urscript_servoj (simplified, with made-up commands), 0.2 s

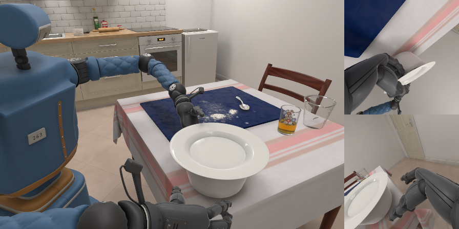R joints 89 35 -57 61 -76 46 -145, 800 -173 103, 0 89 -46, 99 -6 -11, 96, tips 17 -9 123, 29 103 125, 6 103 125, -18 103 121. L joints 108 50 -101 96 137 -10 131, 733 127 125, 57 -76 33, -19 27 94, 38, tips 17 -20 123, 26 -74 124, 6 -74 124, -15 -74 121. Torso joints 136. Camera 874 -521 481, -32 84 -44, 94 34 -2
right: servoj([1.5499, 0.6129, -0.9931, 1.0585, -1.3276, 0.8049, -2.5276])
right: rq_move(1)
right: set_thumb([0.017, -0.009, 0.123])
right: set_index([0.029, 0.103, 0.125])
right: set_middle([0.006, 0.103, 0.125])
right: set_ring([-0.018, 0.103, 0.121])
left: servoj([1.8898, 0.8808, -1.7692, 1.6806, 2.3865, -0.1754, 2.2899])
left: rq_move(155)
left: set_thumb([0.017, -0.020, 0.123])
left: set_index([0.026, -0.074, 0.124])
left: set_middle([0.006, -0.074, 0.124])
left: set_ring([-0.015, -0.074, 0.121])
set_torso([0.136])

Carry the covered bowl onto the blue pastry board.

right: servoj([1.5502, 0.6134, -0.9933, 1.0597, -1.3281, 0.8045, -2.5267])
left: servoj([1.8892, 0.8942, -1.7674, 1.6914, 2.3853, -0.1783, 2.2884])
left: rq_move(134)
left: set_thumb([0.017, -0.013, 0.123])
left: set_index([0.027, -0.080, 0.124])
left: set_middle([0.006, -0.080, 0.124])
left: set_ring([-0.016, -0.080, 0.121])
